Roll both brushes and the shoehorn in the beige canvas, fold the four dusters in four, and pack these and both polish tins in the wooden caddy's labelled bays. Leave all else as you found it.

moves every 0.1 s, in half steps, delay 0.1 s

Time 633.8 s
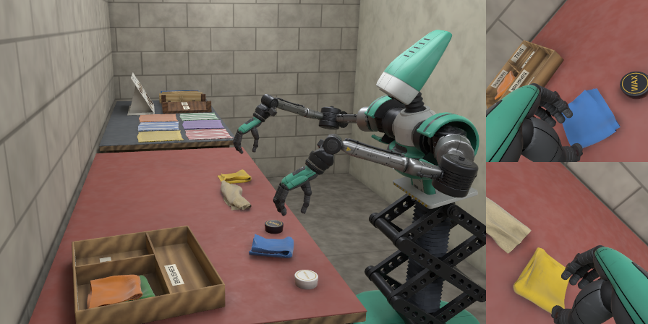C517 R505633740503600500403503475040t514520624i521574625m504574625r487575622l472577610e598607785 L536632572503600500600497492039t515480624i521426625m504426626r488425621l472423610e639601552

hold
hold
hold
hold
hold
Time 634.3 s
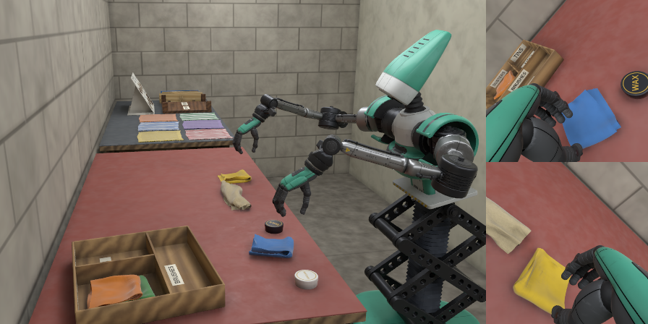C517 R505633740503600500403503475040t514520624i521574625m504574625r487575622l472577610e598607784 L535632572503600500600497492039t515480624i521426625m504426626r488425621l472423610e639601552

hold
hold
hold
R502502500 L502502500
R500508500 L500508500
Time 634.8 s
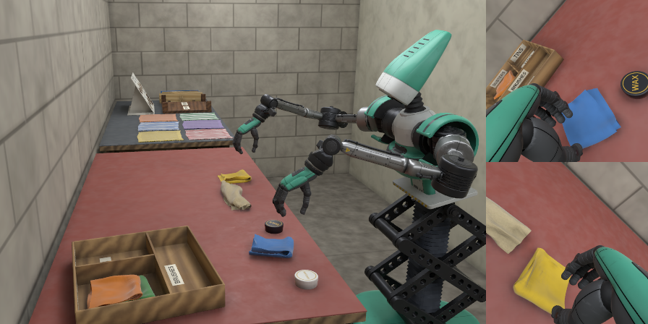C517 R504633740503600500403503475040t514520624i521574625m504574625r487575622l472577610e598607784 L535633572503600500600497492039t515480624i521426625m504426626r488425621l472423610e639601552

R500516500 L500518500
R500522500 L500524500
R500530500500502498500 L500530500500500498500
R500534500 L498532500
R500536500500500498500 L498536500498500498500
